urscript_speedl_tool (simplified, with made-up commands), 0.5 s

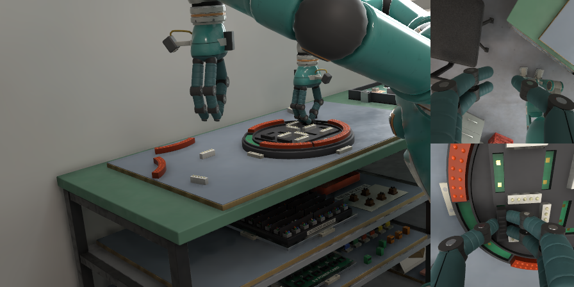R 224 403 1596, -4 100 -3, -78 -5 -63, 7, tips 0 -12 145, 12 12 146, -12 12 146. L -22 224 1002, -2 100 -5, 34 5 94, 24, tips 0 21 145, 12 -20 146, -12 -20 146. Base. Camera 463, -2 27 96, 100 9 0

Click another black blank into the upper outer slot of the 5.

right: speedl(in_tool([0.000, -0.001, 0.009, 0.00, 0.00, 0.00]), a=5)
right: rq_move(255)
right: set_thumb([0.000, -0.006, 0.004])
right: set_index([0.000, 0.006, 0.003])
right: set_middle([0.000, 0.006, 0.003])
left: speedl(in_tool([0.000, 0.000, 0.000, 0.00, 0.00, 0.00]), a=5)
left: rq_move(208)
left: set_thumb([0.000, 0.000, 0.000])
left: set_index([0.000, 0.000, 0.000])
left: set_middle([0.000, 0.000, 0.000])
set_base([0.000, 0.000, 0.000])
